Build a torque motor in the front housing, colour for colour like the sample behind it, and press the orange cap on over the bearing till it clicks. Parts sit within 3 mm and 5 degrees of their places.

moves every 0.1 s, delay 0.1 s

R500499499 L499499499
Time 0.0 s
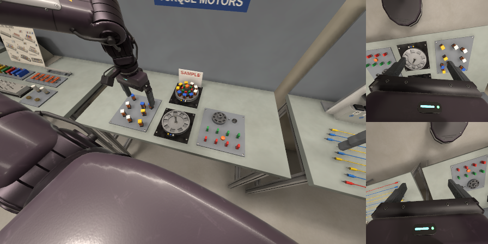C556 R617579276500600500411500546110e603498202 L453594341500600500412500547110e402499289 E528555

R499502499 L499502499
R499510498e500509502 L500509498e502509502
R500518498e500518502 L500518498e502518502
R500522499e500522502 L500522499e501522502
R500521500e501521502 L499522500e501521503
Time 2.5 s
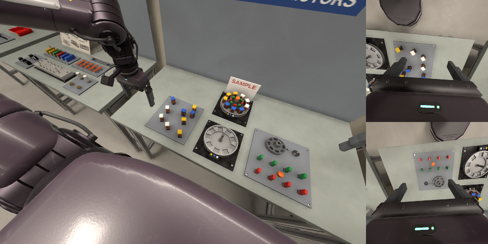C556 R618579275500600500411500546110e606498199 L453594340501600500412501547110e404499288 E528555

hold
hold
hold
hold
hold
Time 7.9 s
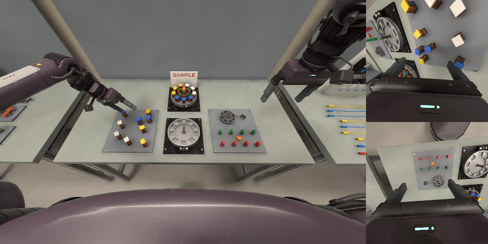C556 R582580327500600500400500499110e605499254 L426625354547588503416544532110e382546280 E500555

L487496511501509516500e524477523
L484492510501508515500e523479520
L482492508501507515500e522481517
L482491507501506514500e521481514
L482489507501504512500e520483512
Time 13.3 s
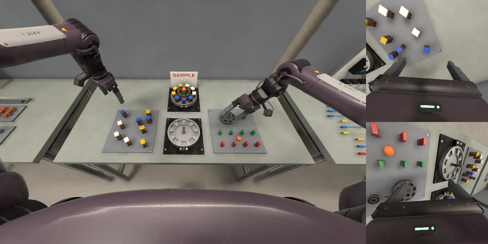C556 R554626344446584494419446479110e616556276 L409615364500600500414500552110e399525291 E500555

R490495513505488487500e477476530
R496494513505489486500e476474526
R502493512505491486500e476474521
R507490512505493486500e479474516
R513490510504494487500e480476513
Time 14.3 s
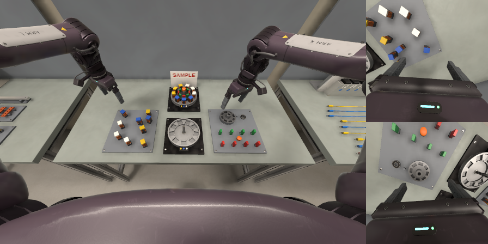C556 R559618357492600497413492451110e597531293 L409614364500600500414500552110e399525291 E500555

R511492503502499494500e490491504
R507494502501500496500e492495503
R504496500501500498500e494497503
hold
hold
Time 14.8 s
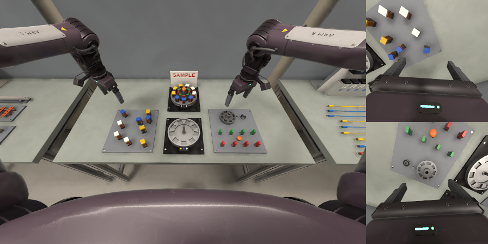C556 R563614359500600500413500450110e594526293 L409614364500600500414500552110e399525291 E500555

hold
hold
hold
R500499498
R500499497
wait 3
R501505499500500499460 L500504498501500500460
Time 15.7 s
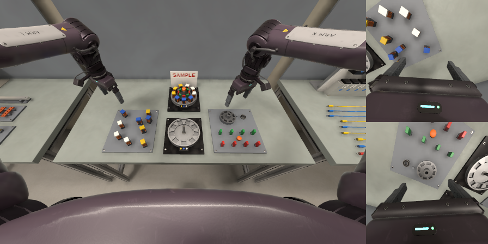C556 R563614359500600500413500450110e594526293 L409614364500600500414500552110e399525291 E500555

R501511499500500499460 L500511499501500500460
R500519499500500500460 L500519499500500500460
R500526499500500500460 L501525499e501519507
R501532499500500500460 L501530499501500500460e499523507
R501534499500500500467 L500533498500500500460e500526507
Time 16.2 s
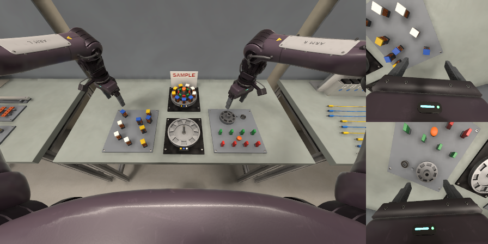C556 R563622359500600500413500450077e594530295 L409622364500600500415500552089e398530292 E500555

R500530498 L500528498500500500465
R500523498 L500522498
R501514498 L501514499
R501508498 L501508498
hold
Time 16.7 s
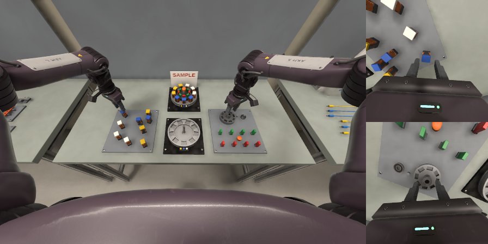C556 R563637359500600499413500450044e593537297 L409637364500600500414500552039e398539294 E500555

R500500499 L500500498
hold
hold
R500502499
R500506500
R500510499
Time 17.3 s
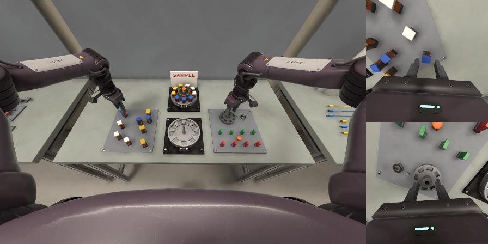C556 R563639359500600500413500450044e593538298 L409637364500600500414500552039e398539294 E500555

R500512499
R500511499
R500509499
R500507498
R500504498e499510502
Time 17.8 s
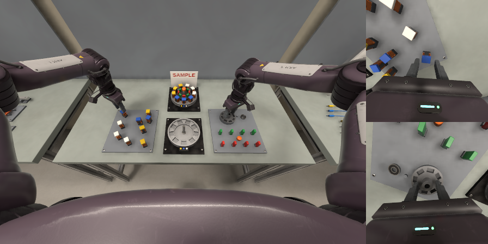C556 R563645359500600500413500450044e592542298 L409637364500600500415500552039e397539294 E500555

Re498508502
R501501498
hold
R500499499500500500460
R501499499500500500460
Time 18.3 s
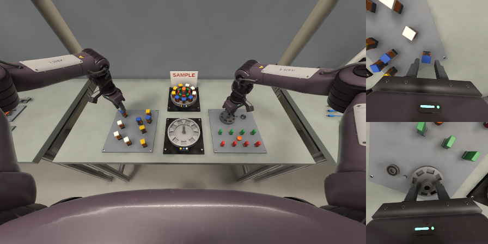C556 R563646359500600500413500450044e592543298 L409637364500600500414500552039e397539294 E500555

R501499499500500500460
hold
R500499498500500500470
hold
R500498498
R500493498
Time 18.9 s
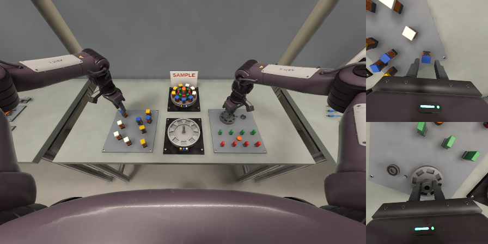C556 R563646359500600499413500450029e592543298 L409637364500600500414500552039e397539294 E500555

R499485498
R496474498
R492465496501501500500
R483460492501502500500
R473461488500503500500
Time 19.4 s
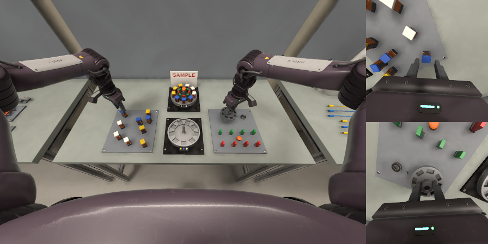C556 R559632358500600500413500451029e594537296 L408637364500600500414500552039e397539294 E500555

R464468485500504500500e488484504
R457477483500504500500e482481506
R454486481500503500500e479485508
R453491480500503500500
R453495479500504500500e475495511
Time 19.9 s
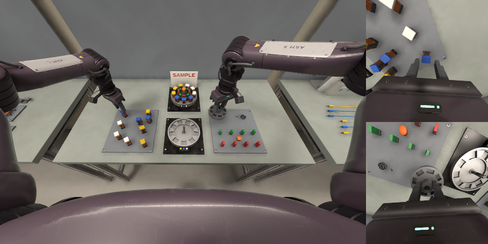C556 R539622350501600500410501457029e589530298 L409637364500600500414500552039e398539294 E500555

R453498479499504501500e471493511
R453498480500503501500e470496511
R454499480500503500500e470502511
R456500480500504500500e470506511
R459501482e471505509
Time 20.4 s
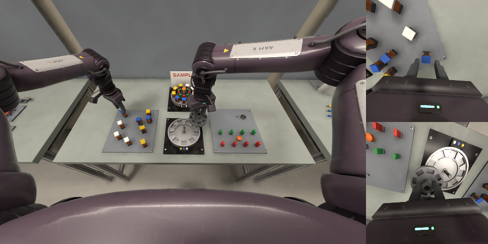C556 R513622339501600499407501463029e575528303 L409637364500600500414500552039e398539294 E500555

R467501486500502501500e474504507
R475502488500502501500e479505505
R485503492e486504503
R493503495500501500500
hold
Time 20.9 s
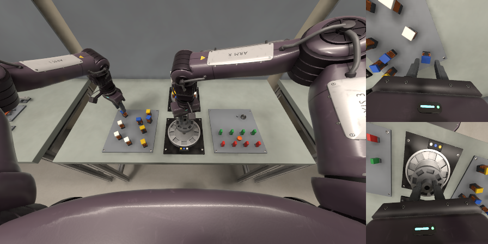C556 R499624333500600500406500467029e564530306 L409637364500600500414500552039e398539294 E500555

hold
hold
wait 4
R501499499 L502502497500501500500
R501501499 L503505496500502500500
R501503499 L502509497500502500500e502510503
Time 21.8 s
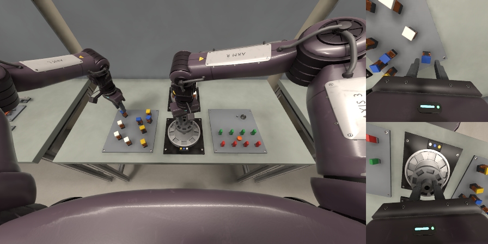C556 R498625333501600499406500467029e563530306 L409638364500600500415500552039e398539294 E500555

R501504498 L501511498e501514503
R501506498 L501511498
R501506499 L501509498500500501461
R502503499 L501506498
L501504498
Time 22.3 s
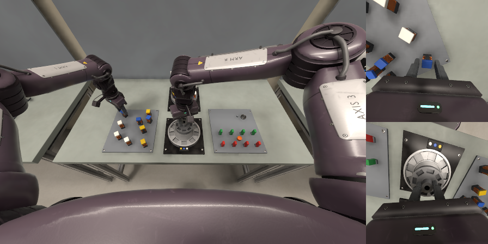C556 R498628333501600499406500467029e563532307 L409644363500600500416500554039e398544295 E500555

R501498498
hold
hold
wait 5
L502498498
hold
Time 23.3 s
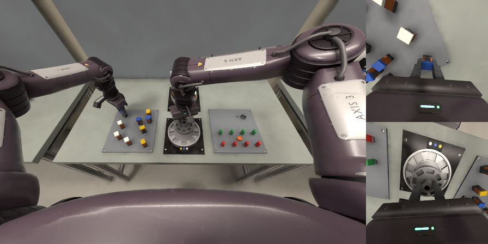C556 R498629333501600499406500467029e563533307 L409645363500600500416500554026e398545295 E500555

hold
hold
R501505499
R501513499
R502518498 L501498499
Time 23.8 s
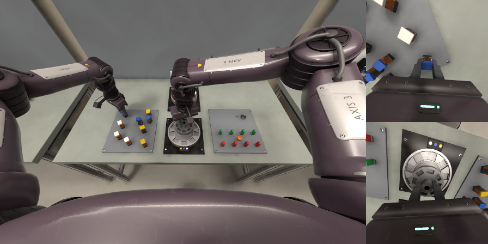C556 R498632333501600499406500467029e562534307 L410645363500600500416500554026e398545295 E500555

R502518499
R501517498
R501515498501499500500
R501511498
R501508499500500500510
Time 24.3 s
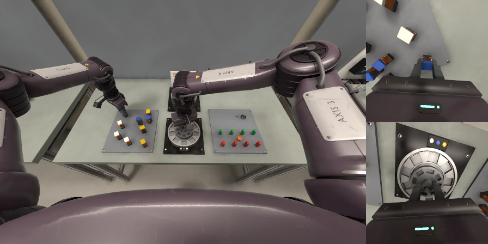C556 R498642333500600500406500466029e561540308 L410645363500600500416500554026e398545295 E500555

R501504499500500500509
hold
hold
hold
hold
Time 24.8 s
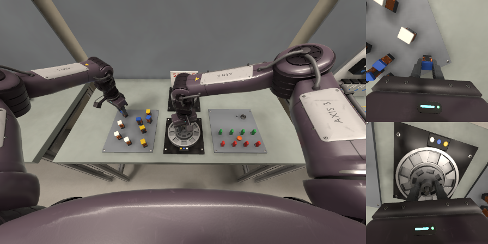C556 R498643333500600500406500466038e561541309 L410645363500600500416500554026e398545295 E500555

R502498498 L502496498
R502492498e498493499 L502491497
R501485498 L503484496
R500476498 L509477494
R503469498 L516471491501501500500
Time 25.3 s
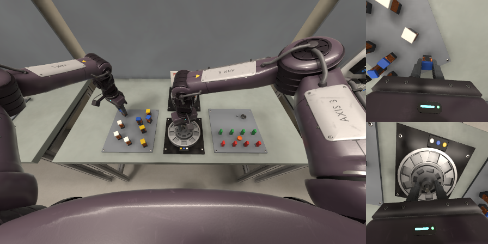C556 R498638333501600500406501466038e561538308 L410640363500600500416500554026e397543294 E500555

R518469496500502500500 L528471484
R534473493500504500485 L539475477500502500500e498486496
R545482490499504500500 L546483474499503500500e502490500
R550491489499505500500 L548490473e505495503
R550496489500505500500 L548496473500502500500e506500505
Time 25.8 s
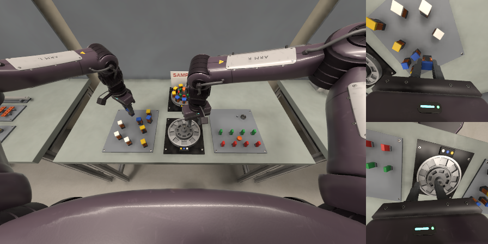C556 R516626330500600500404500473025e580530302 L431629351500600501418499557026e394536291 E500555

R549497489500505500500 L548498473500502500500e510500508
R550499489500505500500 L547498473500502499500e515494510
R550500489500505500500 L547498473500502499500e519490511
R550499489500505500500 L548499473500503500500e522494513
R550499489500505500500 L548500473e524500515
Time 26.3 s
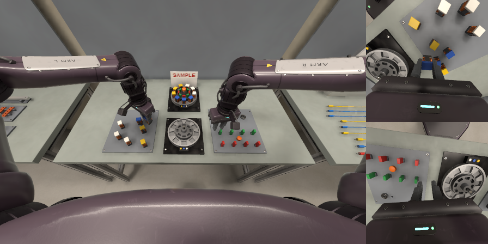C556 R543625325500600500402500482023e603531288 L457629337500600501420499560026e401533296 E500555

R550499489500505499500 L547501473499502500500e525501515
R550499489500505499500 L546502473499502499500
R549500489499505500500 L544506475500503499500
R549501489499505500500 L539509477
R548505489500505499500e519511467 L530513482500501500500
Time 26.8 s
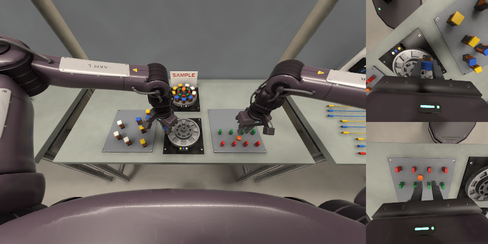C556 R568625320499600500400499490023e617535272 L480631325500600501423500563026e413534302 E500555

R547509489500505499500e516510468 L520515487500501500500
R541514491500505499500 L509512493
R534520492500505499500 L502508497
R523523493 L499504500
R513522496
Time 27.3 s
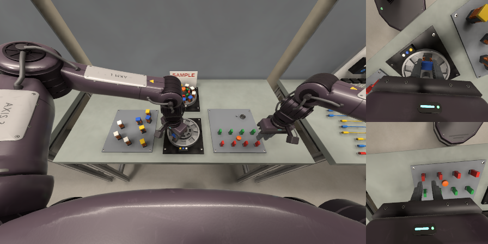C556 R591635315500600499400500499023e625543255 L487637321500600501423500564026e421539306 E500555

R506516498 L499499499
R501509499501501500500
R499503499 L499499498
hold
hold
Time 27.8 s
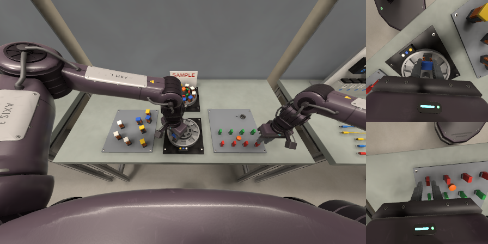C556 R593640315500600500400500500023e625545254 L487638321500600501423500564026e421539306 E500555

R499499499
hold
hold
R498499499 L498499499
R497499499 L497500500
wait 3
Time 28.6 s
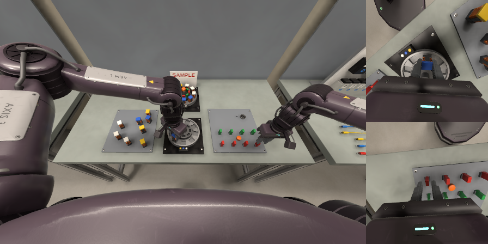C556 R592640315500600500400500500023e625544254 L487638321500600500423500564026e421539306 E500555

R499501501 L499500498
R499505502 L499502498
R499508502 L499505499
R499510501 L499506499
R499510500e498505507 L499507499
R499509498e498506506 L499507499
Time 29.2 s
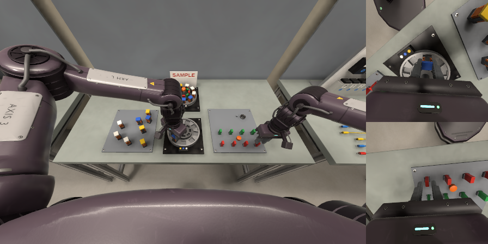C556 R592643317500600500400500500023e625544257 L487640321500600500423500564026e421541306 E500555

R500506498e499506504 L499506499
R500503499 L500505499
hold
hold
R499499499500500500477 L499501499500500500510
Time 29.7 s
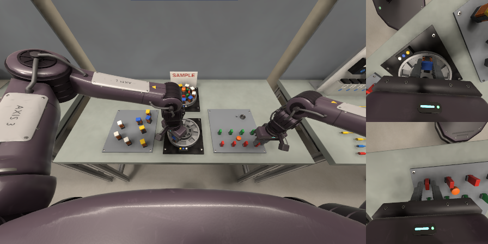C556 R592647317500600500400500500023e625547257 L487644321500600500423499564026e422543307 E500555

L499501499500500500507
hold
hold
hold
hold
